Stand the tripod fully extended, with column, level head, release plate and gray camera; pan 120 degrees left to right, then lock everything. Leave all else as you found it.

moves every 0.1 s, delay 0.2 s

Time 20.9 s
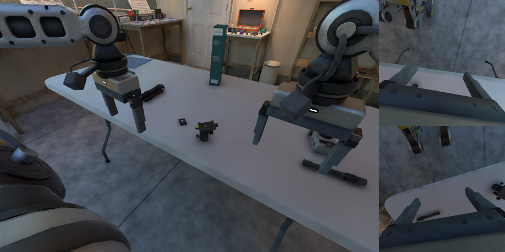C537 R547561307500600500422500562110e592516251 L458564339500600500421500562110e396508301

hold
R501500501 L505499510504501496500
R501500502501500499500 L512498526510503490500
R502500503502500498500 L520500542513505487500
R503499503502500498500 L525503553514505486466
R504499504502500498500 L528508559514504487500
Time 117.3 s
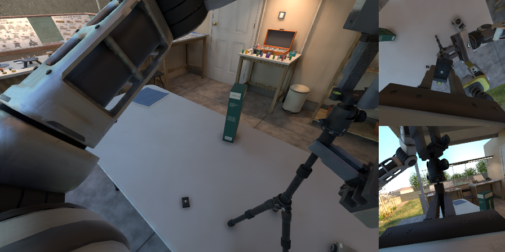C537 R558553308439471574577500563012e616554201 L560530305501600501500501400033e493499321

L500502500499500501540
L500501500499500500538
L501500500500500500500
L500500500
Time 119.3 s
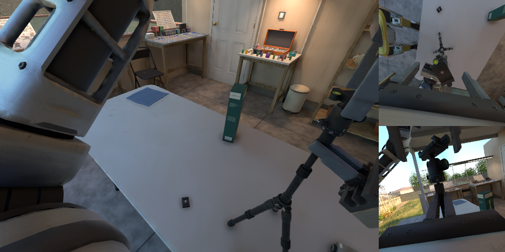C537 R558553308440471574577500563012e616554201 L559530305500600500556500583105e489487315

L501500500500467500460
L500500500500484500460
L500500501499496500460
L500501501500500500460
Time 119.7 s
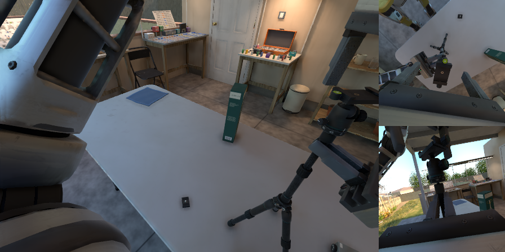C537 R558553308440471574577500563012e616553201 L560530305500600500501500600087e488483312

L500501500500500500466
hold
L500500500
L500500500500501500494
L500500500500513500500
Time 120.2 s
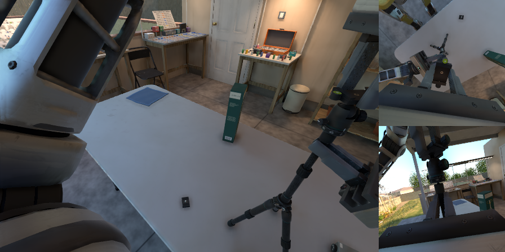C537 R558553308439471574577500563012e616553201 L559530305500600500500500600033e488483312

L500500500500534500500e502505505
L500500500500548500500
L500500500500553500500e503510508
L500500500500554500500
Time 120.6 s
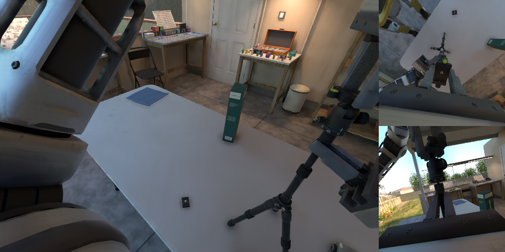C537 R558553308439471574577500563012e616554201 L559530305500600500532500595033e488485313

L500500500500554500500e503510507
L500500500500554500500
L500500499500555500500e504509506
L500500500500555500500
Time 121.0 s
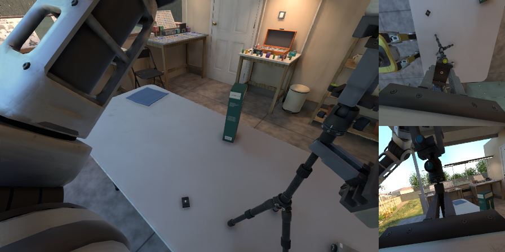C537 R558552308439471574577500563012e616553201 L559530305500600500590499543033e489489316

L500500499500554500500e503509505
L500500500500554501500
L500500500500554501500e505508503
L500500500499554500500
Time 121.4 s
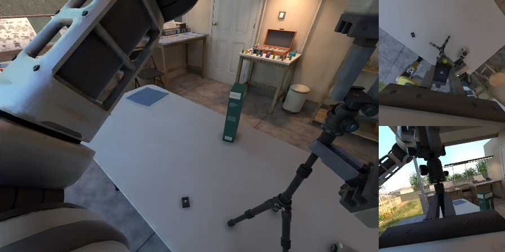C537 R558552308439471574577500563012e616553201 L560530305501600500593500464033e491493319

L499500499499554500500e502508504
L499500500500551500500
L500500499500546500500
L500500500500534500500e502505502
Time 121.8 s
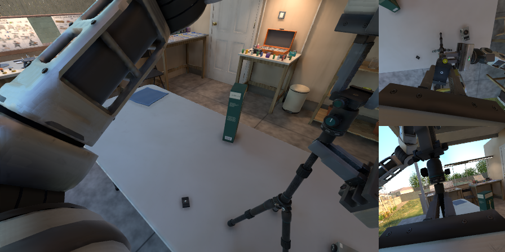C537 R557552308439471574577500563012e616553201 L559530305500600500539500408033e492497321

L500500500500516500500
L500500500500504500540
L500500500500500500540
L500500500500500500540
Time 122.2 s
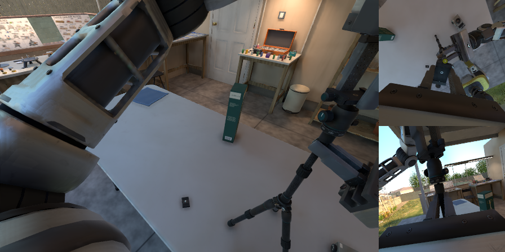C537 R558553308439471574577500563012e616553201 L560530305501600500500500400036e493499321

L500500500500500500531
hold
hold
L500500500500487500500
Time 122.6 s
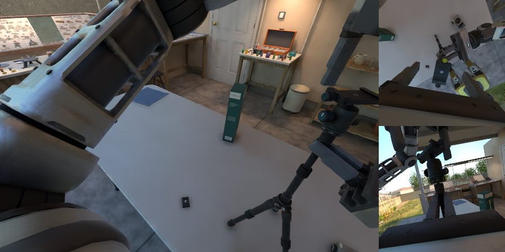C537 R558553308439471574577500563012e616553201 L559530305501600500500500400104e493499321

L500500500500466500500e497494498
L500500500500451500500
L500501500499447501500e497491496
L501501501499446500500
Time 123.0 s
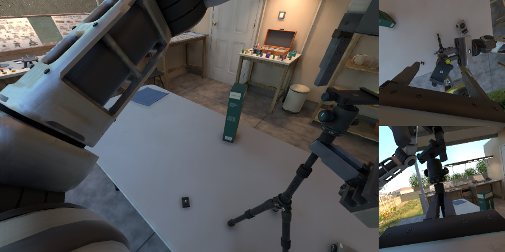C537 R558553308439471574577500563012e616553201 L559530305501600500532500405104e493498321

L501500500500446500500
L500499500500446500500e496490495
L500500500500446500500
L500500500500445500500e496489494
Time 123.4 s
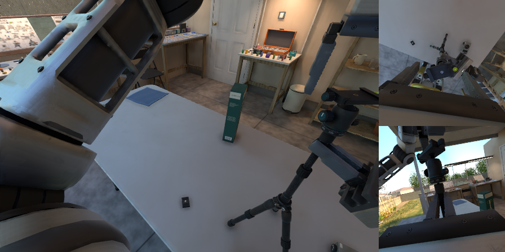C537 R558553308439471574577500563012e616554201 L560530305500600500590500457104e492495320

L500500500499445500500
L500500500500446500500e497490493
L500500501500446501500
L500500500500446500500e498489492
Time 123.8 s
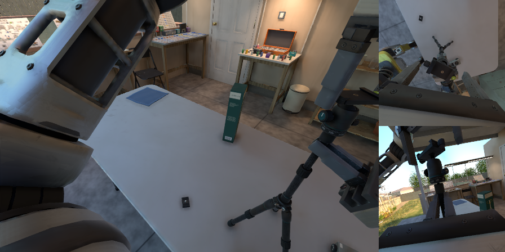C537 R558553308440471574577500563012e616553201 L559530305501600500593500537104e490491317

L500500500500446500500
L500500500499449500500e497490492
L501500500499454500500
L501500500500467500460
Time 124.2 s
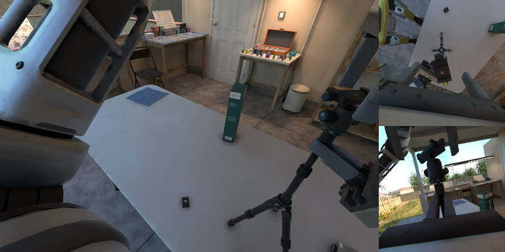C537 R558553308440471574577500563012e616553201 L559530305500600500538500592104e489486314

L500500500500484500460
L500500500500496500460
L500500501500500500460
L500500500500501500466
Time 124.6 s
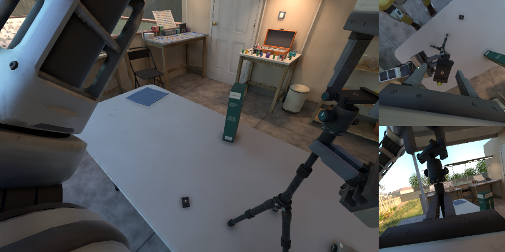C537 R558552308439471574577500563012e616553201 L560530305500600500499500600062e488484312

hold
hold
L500500500500500500494
hold
hold
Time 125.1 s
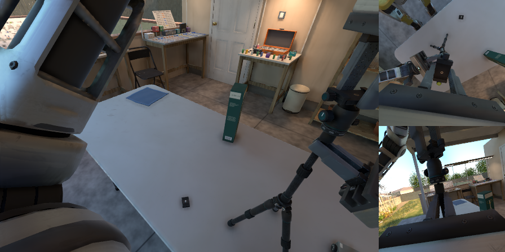C537 R558552308439471574577500563012e616553201 L559530305500600500500500600033e488484312

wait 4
L501500501500522500500e501503503
L501500501500545500500
L500501500500554500500e502509508
L500501500500554500500
L500500500500554500500
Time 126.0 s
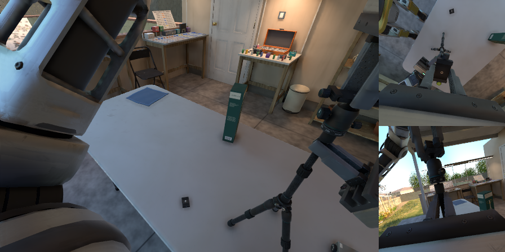C537 R558553308440471574577500563012e616553201 L560530305500600500541500591033e489486314

L500500500500554500500e503510507
L500500500500554500500
L500500500500554500500e503508505
L500500500500554500500
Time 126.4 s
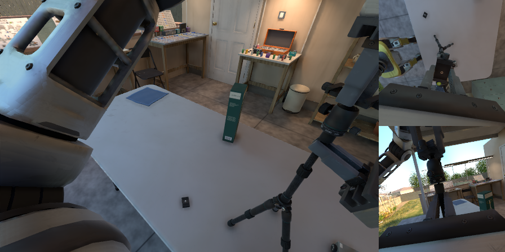C537 R558553308439471574577500563012e616553201 L560530305500600500594500533033e490490317

L500500500500554500500e503509505
L500500500500555500500
L500500500500555500500e503508504
L500500500500554500500
